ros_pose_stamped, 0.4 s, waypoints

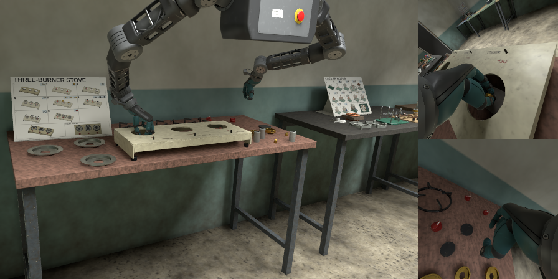R 478 -397 176, -1 0 -100, 93 -38 -1, 16, tips 17 25 106, 17 69 107, 6 43 75, -10 41 66. L 442 244 54, 0 0 -100, 66 75 0, 6, tips 15 -35 124, 24 -54 125, 7 -58 125, -10 -43 56. Base. Camera -932 943 490, 76 -59 -27, -60 -80 6
right_pose: {position: {x: 0.4776, y: -0.3967, z: 0.1756}, orientation: {x: -0.830, y: -0.558, z: 0.001, w: 0.004}}
right_gripper: {position: 0.0157}
right_thumb: {thumb_x: 0.0169, thumb_y: 0.0252, thumb_z: 0.1063}
right_index: {index_x: 0.0174, index_y: 0.0686, index_z: 0.1073}
right_middle: {middle_x: 0.0064, middle_y: 0.0432, middle_z: 0.0745}
right_ring: {ring_x: -0.0098, ring_y: 0.0405, ring_z: 0.0658}
left_pose: {position: {x: 0.4416, y: 0.2441, z: 0.0543}, orientation: {x: -0.354, y: -0.935, z: -0.001, w: 0.001}}
left_gripper: {position: 0.0058}
left_thumb: {thumb_x: 0.0151, thumb_y: -0.0353, thumb_z: 0.1240}
left_index: {index_x: 0.0240, index_y: -0.0542, index_z: 0.1248}
left_middle: {middle_x: 0.0071, middle_y: -0.0580, middle_z: 0.1247}
left_ring: {ring_x: -0.0101, ring_y: -0.0434, ring_z: 0.0559}
base: {forward: 0.0000, left: 0.0000, turn_left: 0.000}

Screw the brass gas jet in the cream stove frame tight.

right_pose: {position: {x: 0.4782, y: -0.3972, z: 0.1762}, orientation: {x: -0.830, y: -0.558, z: 0.001, w: 0.004}}
right_gripper: {position: 0.0158}
right_thumb: {thumb_x: 0.0166, thumb_y: 0.0256, thumb_z: 0.1065}
right_index: {index_x: 0.0174, index_y: 0.0688, index_z: 0.1074}
right_middle: {middle_x: 0.0064, middle_y: 0.0433, middle_z: 0.0744}
right_ring: {ring_x: -0.0098, ring_y: 0.0405, ring_z: 0.0664}
left_pose: {position: {x: 0.4439, y: 0.2422, z: 0.0541}, orientation: {x: -0.416, y: -0.909, z: -0.003, w: 0.000}}
left_gripper: {position: 0.0000}
left_thumb: {thumb_x: 0.0128, thumb_y: -0.0533, thumb_z: 0.1175}
left_index: {index_x: 0.0222, index_y: -0.0472, index_z: 0.1219}
left_middle: {middle_x: 0.0054, middle_y: -0.0466, middle_z: 0.1195}
left_ring: {ring_x: -0.0101, ring_y: -0.0431, ring_z: 0.0559}
base: {forward: 0.0000, left: 0.0001, turn_left: 0.000}
